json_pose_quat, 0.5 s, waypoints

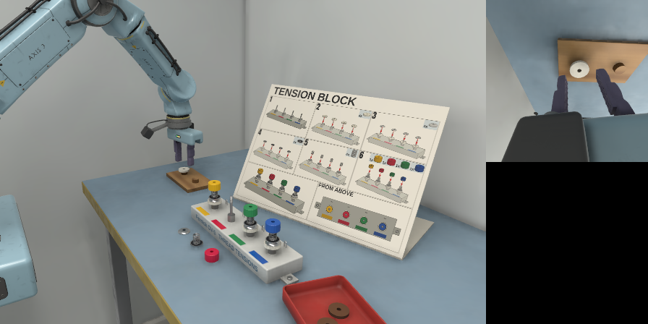R 596 192 54, -1 0 -100, 26 -97 0, 41. Camera 161 -805 427, 51 79 -34, 84 -54 0
{"arm": {"position": [0.596, 0.192, 0.054], "rotation": [0.000, -0.991, -0.130, 0.007], "gripper": 0.041}}

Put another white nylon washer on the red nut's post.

{"arm": {"position": [0.593, 0.189, 0.035]}}
